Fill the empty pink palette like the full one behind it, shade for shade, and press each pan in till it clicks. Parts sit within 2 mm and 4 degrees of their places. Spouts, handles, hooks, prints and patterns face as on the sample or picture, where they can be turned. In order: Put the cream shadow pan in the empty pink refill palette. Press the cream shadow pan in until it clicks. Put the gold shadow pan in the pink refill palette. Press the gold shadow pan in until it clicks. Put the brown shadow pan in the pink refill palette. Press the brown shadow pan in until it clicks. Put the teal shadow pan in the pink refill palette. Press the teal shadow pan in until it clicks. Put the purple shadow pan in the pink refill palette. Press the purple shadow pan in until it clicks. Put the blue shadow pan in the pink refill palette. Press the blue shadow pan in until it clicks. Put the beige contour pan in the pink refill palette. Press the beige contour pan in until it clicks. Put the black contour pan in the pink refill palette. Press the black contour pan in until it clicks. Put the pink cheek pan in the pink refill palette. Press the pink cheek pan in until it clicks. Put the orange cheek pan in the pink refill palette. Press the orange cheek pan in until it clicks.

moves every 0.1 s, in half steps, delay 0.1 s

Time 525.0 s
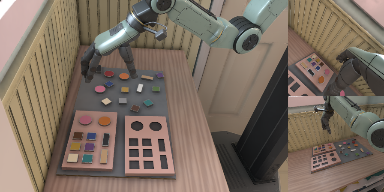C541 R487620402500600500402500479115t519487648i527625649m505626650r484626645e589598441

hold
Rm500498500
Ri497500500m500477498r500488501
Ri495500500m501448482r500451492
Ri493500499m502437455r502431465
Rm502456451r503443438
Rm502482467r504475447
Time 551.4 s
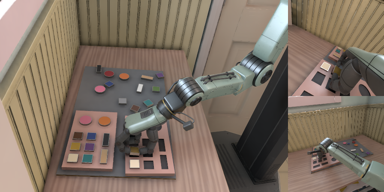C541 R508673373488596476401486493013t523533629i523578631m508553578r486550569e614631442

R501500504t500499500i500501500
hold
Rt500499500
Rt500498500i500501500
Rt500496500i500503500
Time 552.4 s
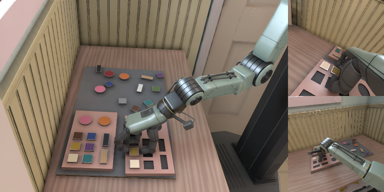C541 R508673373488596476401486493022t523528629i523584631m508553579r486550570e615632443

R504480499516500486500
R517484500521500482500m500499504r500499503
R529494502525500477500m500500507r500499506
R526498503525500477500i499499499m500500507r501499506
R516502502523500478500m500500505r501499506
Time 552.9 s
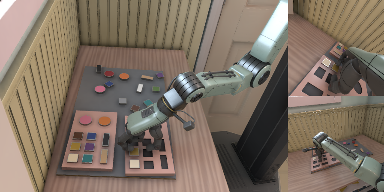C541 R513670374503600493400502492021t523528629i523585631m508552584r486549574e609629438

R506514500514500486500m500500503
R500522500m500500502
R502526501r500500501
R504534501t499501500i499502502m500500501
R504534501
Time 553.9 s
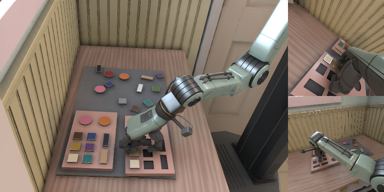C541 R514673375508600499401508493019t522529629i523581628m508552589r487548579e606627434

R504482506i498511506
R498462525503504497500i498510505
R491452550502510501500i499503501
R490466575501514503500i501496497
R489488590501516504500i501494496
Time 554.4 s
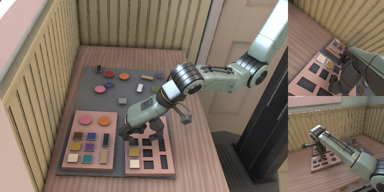C541 R514666380509600501400509496026t522527629i521592635m508552589r487548579e606628435

R486500593501516504500
R486504593501518504500
R487506595502518505500
R488508593502518505500
R487512589502516507500
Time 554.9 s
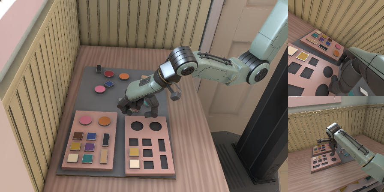C541 R510665409504600500401504514024t522527629i522587631m508552589r487548579e611631445

R487516583502514505500
R490520562501512503500
R494522540501508503500
R498518518501504503500
R500510506
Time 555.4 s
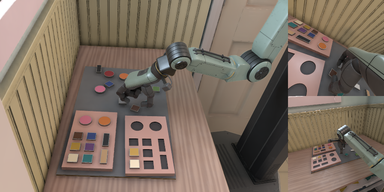C541 R507670426501600500403501525024t522527629i522587631m508552589r487549579e616633451

R500504500
hold
hold
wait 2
R501512498
R501526496502500501500
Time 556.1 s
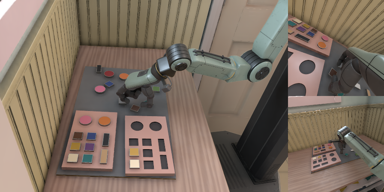C541 R507671426501600500403501525024t522527629i522587631m508552589r487549579e616633451

R501528498
R500524500i500498500
R499520502499506502500t501503500i501495500
R500514500499510502500t501504500i501495500
R503508499500510500500t500504500i501495500
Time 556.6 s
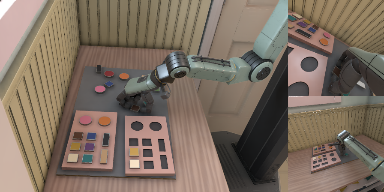C541 R507677426500600501404500527022t522528629i522584631m508552589r487549579e618633451

R500502500500510500500i501495500
R500502500t499502500i500495500
R500502500500502500500t500502500i500495500
Rt500499499i500499499
Rt501502498i501498498m500500497r500500497
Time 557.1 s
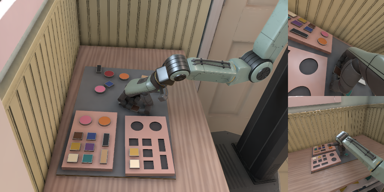C541 R507678426500600500406499533015t522532629i523578631m508552589r487548579e617633450

R502500501m500500496r500500496
R500486500t500503499i500497499m500500496
R499470496i500496500m500500496r500500497
R501458475497494501500m500500496r500500497
R501454451492486505500m500500496r500500497
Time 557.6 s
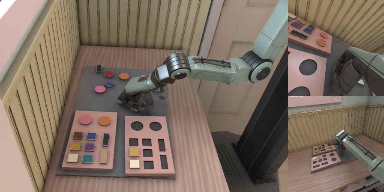C541 R507676426500600501406499534013t523533628i523578630m508552585r487549576e617633450

R500460428488478509500m500500496r500501497
R500472413488474510500
R500480404485472512500i501496498m500501498r500501498
R501486403483472511500
R500494406483474511500r499501498
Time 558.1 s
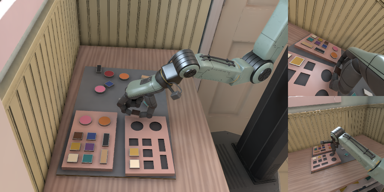C541 R507666405492599490401494514013t523533628i523578631m508553579r487550571e617633448

R499502415485474512500
R500512434488480509500
R501520456490488505500
R501518479495494502500
R501512496497498501500
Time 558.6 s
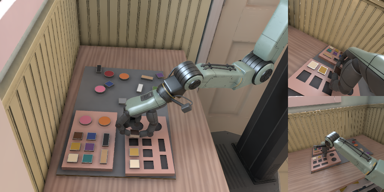C541 R507667384488596477401486495014t523533628i524578630m508554578r486551569e616632446

hold
hold
hold
hold
hold
R497508501
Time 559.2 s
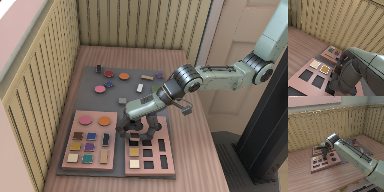C541 R507668383487596476401486494014t523533628i524578630m508554578r486551569e617633447

R497518501
R499518502
R500516500
R500510500
R500506500
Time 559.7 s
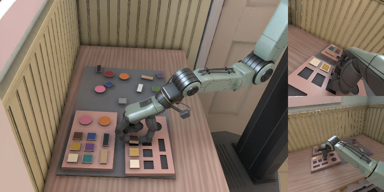C541 R507672383487596476401486494014t523533628i524578630m508554578r486551569e617633447

R503504503
Rt500501500i500497499
R503500503i500499500
R501500503t500499500i500501500
hold
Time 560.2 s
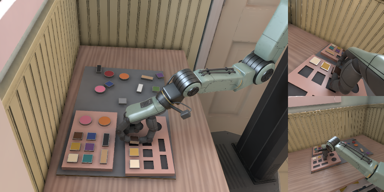C541 R507673384487596475401486494014t523533629i523578631m508554578r486551569e618633447

R499500502t500498500
Ri500501500
Rt500497500i500503500
Rt500497500i500504500
Rt500498500m500499504r500499504
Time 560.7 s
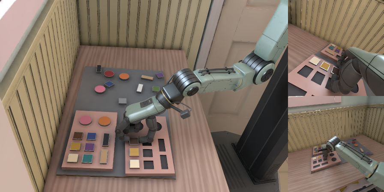C541 R507673384487596476401486494019t523530629i523581631m508554578r486551569e618633447

Rm500499507r500499506
Ri499501500m500500507r500499507
R500498500501500498500m500500506r501499506
R501490498506500494500m500500504
R503482499513500488500m500500503r500499503
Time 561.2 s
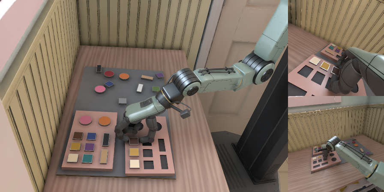C541 R508673384489597476401487494021t523528629i523584631m508553587r487549578e618633447

R516486502521500482500
R530494505525500477500r500500501
R526498503525500477500
R515502499523500478500
R506514500516500486500
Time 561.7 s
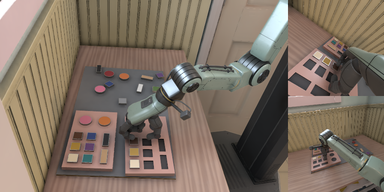C541 R513671386506600496400506494021t523528629i522584631m508553589r487548580e611630441

R502524501
R502526501
R506532502
R506532502
Ri499503504
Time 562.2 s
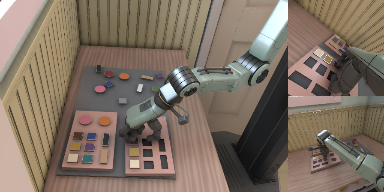C541 R513673386508600500400508494020t523528629i523582627m508553589r487548580e608629439

Ri499504505
Ri499505506
R508524501t500498500i498508506
R506504500i498509507
R505482504503498492500i498509506
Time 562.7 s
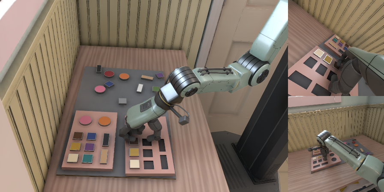C541 R514673385507600500400507494022t523527629i523583629m508553589r487548580e609630439

R505464523501492496500i498508504
R505452546498484499500i500503501
R509464569497476501500i501497497
R510486584499472504500i501495497
R510500591499470504500
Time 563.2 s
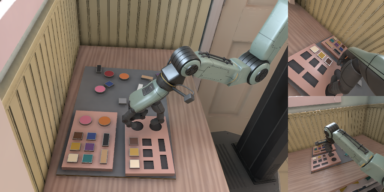C541 R516664397508600501402508479025t523526629i522589632m508553589r487548580e611631444

R510504591499468504500i500498499
R512506591498468506500
R512510591498470506500
R511514587499470504500
R509516580501472504500
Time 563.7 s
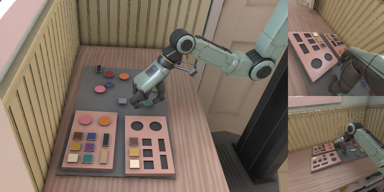C541 R519665423502600500413502451024t523526629i522586630m508553589r487548580e621634455

R506520561501480504500
R505524540499488502500
R502518518500494500500
R501510504503498499500
hold
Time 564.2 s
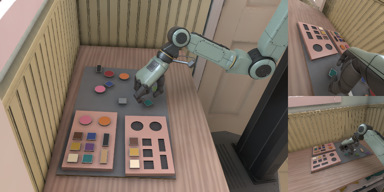C541 R520670435500600499421499439024t523526629i522586630m508553589r487548580e624634458

hold
R500500500
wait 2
R500512500
R503524499
R503528499
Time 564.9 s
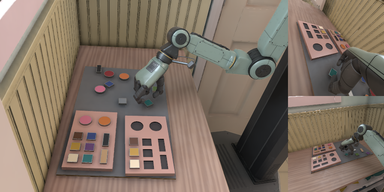C541 R520672435500600500421500439024t523526629i522586630m508553589r487548580e624634458

R500524500t500501500i500498500
R500520500t500505500i501495500
R500516500
Ri501495500
Ri500495500
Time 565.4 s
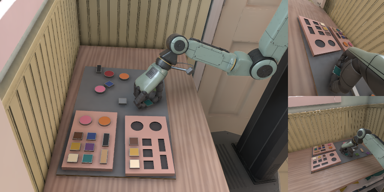C541 R520678435500600500421500439018t523530629i523582630m508553589r487548580e626634458

R502502501t499502500i500495500
Rt500503500i500498500
Rt500500499r500500499
Rt500501499i500497499m500500496r500500497
R500500500r500500496
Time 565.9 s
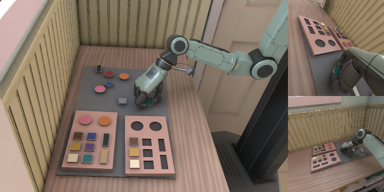C541 R520678435500600500421500439014t522532629i523578630m508553589r487548580e626634458

R500488500t501503499i501496499m500500496r500500496
R499472496m500500496r500500497
R500462477497504501500t500503499i501496499m500500496r500500497
R500460453493510502500m500500496r500500497
R500468430491516501500m500500496r500501497
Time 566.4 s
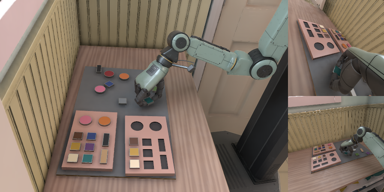C541 R520673433500600499420499440013t523533628i524578631m508553582r487548574e625634457

R499478415491520501500
R499484408490522503500
R500486406489522502500i500495498m500501499r500501498
R502488407489520502500
R501490409489520502500
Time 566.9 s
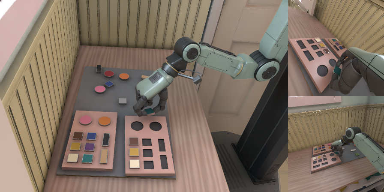C541 R520667409498600491410494457013t523533629i523578631m508553578r487550570e626634455

R501492409489522502500
R499494408488522504500
R500496406488522504500
R502498407489520502500
R500502411489520502500
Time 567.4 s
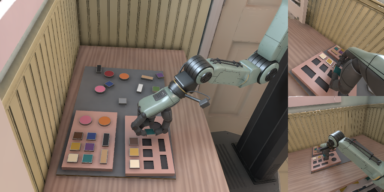C541 R520665385493598483404489475013t523533629i523578631m508554578r487550569e622634449

R499506419489520502500
R501512437491514501500
R500516458494508500500
R500514481
R499508496497502501500
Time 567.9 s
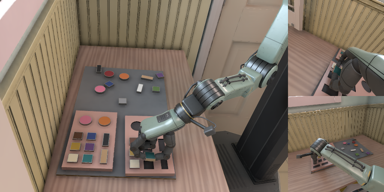C541 R519667363488596476401486494013t523533629i523578631m508554578r487550569e618632441

hold
R502500501500500500500
R500500500
hold
hold
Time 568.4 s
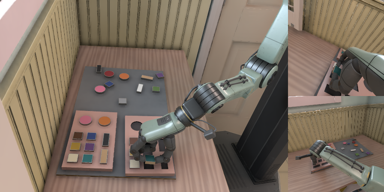C541 R520668362487596475401486494013t523533629i523578631m508554578r487550569e618632441

hold
R501508503
R501518503503498499500
R502520501
R500514500
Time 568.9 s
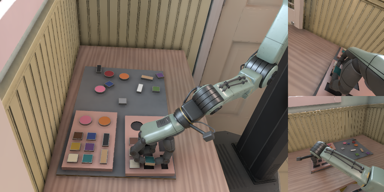C541 R520671362488596476401486493013t523533629i523578631m508554578r487550569e618632441

R500510500
R500508500
R501504503
R503500503t500501499i501496498
R503498503t500501500i500499500
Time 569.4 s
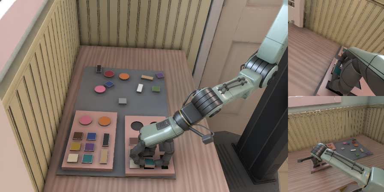C541 R520673362488596476401486493013t523533629i523578631m508554578r487550569e618632441

R501500503t500499500i500501500
hold
Rt500499500
Rt500498500i500501500
R499500502t500496500i500503500
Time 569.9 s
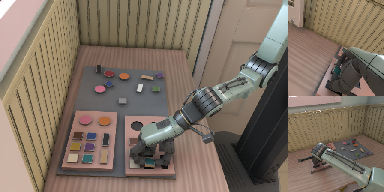C541 R520673363488596476401486493016t523532629i523580631m508554578r487550569e619632442

Rt500496500i499504500
Rt500498500i499504500m500499502r500499502
Rm500499506r500499506
Ri500500499m500499508r500499507
R500498500m500500507r500499506
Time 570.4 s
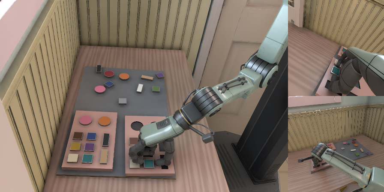C541 R520673363488596476401486493021t523528629i522585631m508553582r487549573e619632442

R503488499506500494500m500500505r500499504
R505482498514500486500m500500503r500500503
R515486499521500482500m500500502
R528494504525500479500
R526498503525500477500
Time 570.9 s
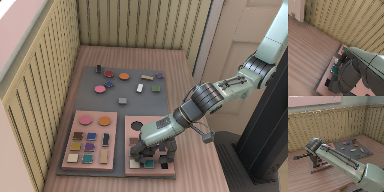C541 R523671364498599488400497493021t523528629i523584630m508552589r487549579e615631437

R517502500523500478500
R509514499516500486500
R502524501
R502526501
R504532501i499502502
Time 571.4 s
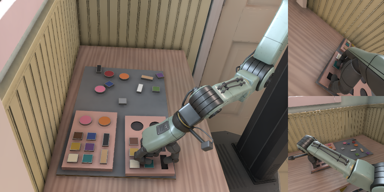C541 R526672364510600501401510494020t523528629i523582628m508552589r487549579e609628431

R504532501i499503504
R506530502
R506528502502500494500i499505506
Ri498506507
R508524501t500498500i498509507
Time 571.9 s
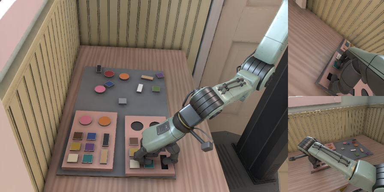C541 R526673364508600500400508494019t523528629i523580627m508552589r487549579e610628431

R506502500i498511507
R504478506i498511506
R500462534501510496500i498509504
R502456565501520498500i500501500
R506470589502526501500i501495497
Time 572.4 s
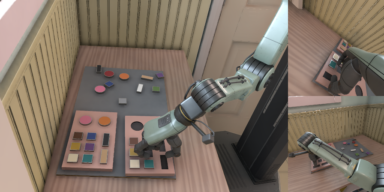C541 R527667369510600500400510499027t523526629i521592634m508552589r487549579e610628432

R506486602504530501500
R504496606504532501500i501497498
R505498604501532503500
R506500606503532503500i500499499
R508500609504534501500
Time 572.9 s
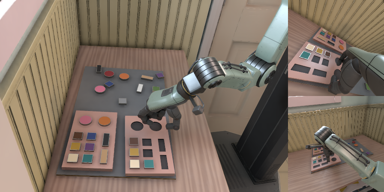C541 R528664397508600499404508527024t523526629i523587631m508552589r487549579e617632443

R506500608504534501500
R506502606503532503500
R504502606503532503500
R506502606503532503500
R506504608503532503500
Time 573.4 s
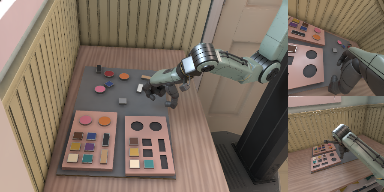C541 R530664424506600498415506553024t523526629i522586630m508552589r487549579e625634452

R506504606504532501500
R506504606506534502500
R504506606505534504500
R504508606503532503500
R506508606503532503500
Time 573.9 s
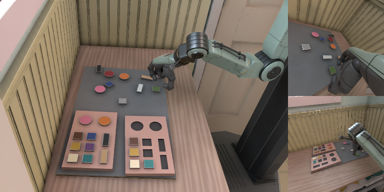C541 R532665456503600498438503579024t523526629i522586630m508552589r487549579e631635456

R506510602505532504500
R505512593505528504500
R503514575504522501500
R502516554504516501500
R501514528
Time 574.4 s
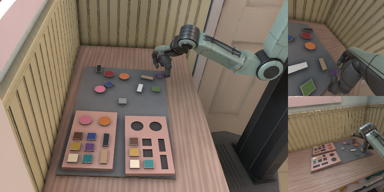C541 R533668481501600500460501592024t523526629i522586630m508552589r487549579e631635457

R502508507502504501500
hold
hold
hold
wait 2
R500516500500498500500
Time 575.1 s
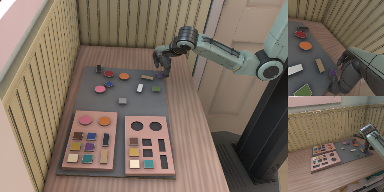C541 R533670483500600501463500593024t523526629i522586630m508552589r487549579e632635458

R501530498
R503530499
R503524499497500501500t499502500i500498500
R500520500t500505500i501495500
R498514499t500505500
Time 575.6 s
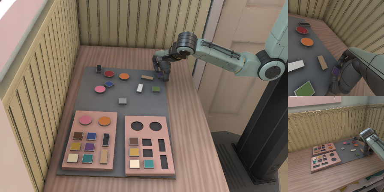C541 R534676482500600500462500592023t522527629i522585630m508552589r487549579e634635458

R500508500i501495500
Ri500495500
Rt499502500
Rt500501500i500499501
Rt500500499i500499500m500500499
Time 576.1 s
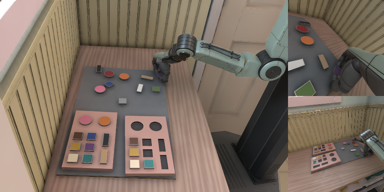C541 R533678483500600499462500593015t523532629i523579630m508552589r487549579e634635458

Rt500502499i500497499m500500496r500500496
R500500500
R500486500t500503499i500496499m500500496
R499472496500498500500t500503499m500500496r500500497
R498464471499490502500m500500496r500500497
